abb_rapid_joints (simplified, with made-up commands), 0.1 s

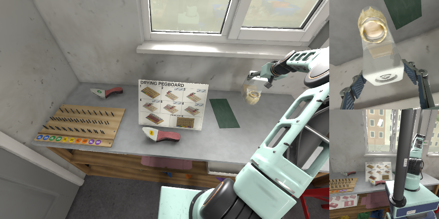R joints 43 52 20 67 1 26 -28, 739 -361 261, 64 -10 -76, 15 99 -1, 93. Torso joints 407. Base. Head 6 49. Camera -2 143 761, 66 7 -75, 10 -99 0
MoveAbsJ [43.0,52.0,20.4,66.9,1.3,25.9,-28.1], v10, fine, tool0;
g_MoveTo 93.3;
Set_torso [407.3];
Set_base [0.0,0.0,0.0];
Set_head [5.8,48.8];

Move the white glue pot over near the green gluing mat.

MoveAbsJ [45.4,58.7,22.1,60.4,1.0,26.9,-32.3], v300, fine, tool0;
g_MoveTo 84.0;
Set_base [0.1,0.2,0.0];
Set_head [5.6,48.7];
